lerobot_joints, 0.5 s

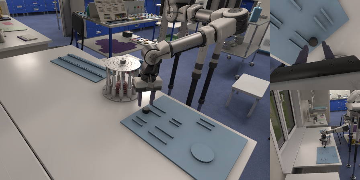R joints -76 96 109 112 92 71 -93, 659 177 58, 0 1 -100, 85 -53 0, 43. Torso joints 647. Base. Camera 1184 569 529, -64 -56 -53, -69 72 7
{"j1.pos": -75.7, "j2.pos": 95.9, "j3.pos": 108.8, "j4.pos": 111.5, "j5.pos": 91.9, "j6.pos": 70.6, "j7.pos": -93.3, "grip.pos": 39, "t1.pos": 646.5, "forward.pos": 0.0, "left.pos": 0.0, "turn_left.pos": 0.0}

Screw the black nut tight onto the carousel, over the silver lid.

{"j1.pos": -75.9, "j2.pos": 94.8, "j3.pos": 110.4, "j4.pos": 110.9, "j5.pos": 92.8, "j6.pos": 69.8, "j7.pos": -93.3, "grip.pos": 39, "t1.pos": 646.5, "forward.pos": 0.0, "left.pos": -0.1, "turn_left.pos": 0.0}
